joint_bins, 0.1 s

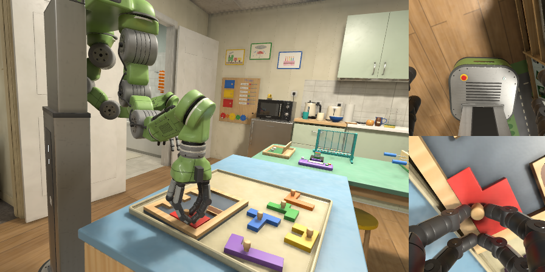R joints 97 -10 55 66 124 143 44, 31 -608 47, 0 0 -100, 96 -29 0, 11, tips 18 -13 146, 18 14 147, -18 6 146, -18 -6 146. L joints -26 -33 70 73 126 140 -119, 384 51 47, 0 0 -100, 0 -100 0, 126, tips 18 74 147, 18 -74 147, -18 -74 147, -18 74 147. Torso joints 662. Base. Camera -288 -1004 331, 65 74 -17, 75 -65 7

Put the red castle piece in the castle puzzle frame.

128 128 129 128 128 129 128 31 128 126 128 128 130 128 128 130 129 128 126 129 128 128 128 128 128 128 128 255 128 128 128 128 128 128 128 128 128 128 128 128 128 128 128 128
